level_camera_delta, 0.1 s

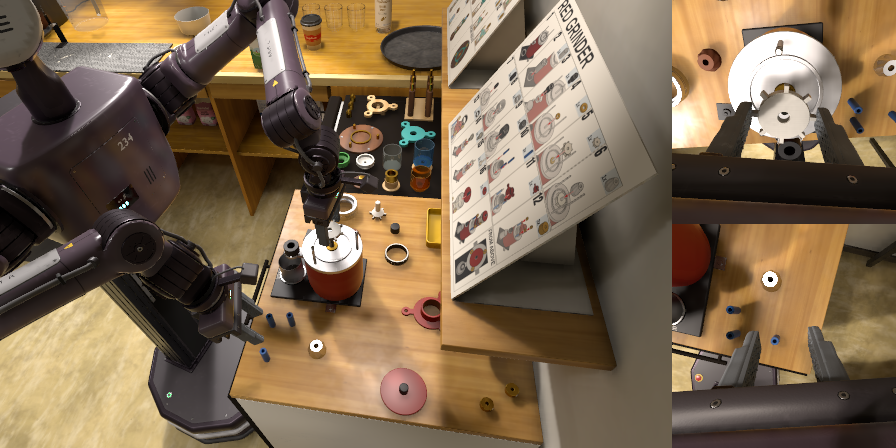R -191 657 339, 35 93 5, 14 0 -99, 43. L -62 658 554, 0 100 1, -33 1 -95, 58. Base. Camera 856, -6 76 65, 100 7 0

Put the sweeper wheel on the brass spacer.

R500500500 L500503500500500500490 B500500500
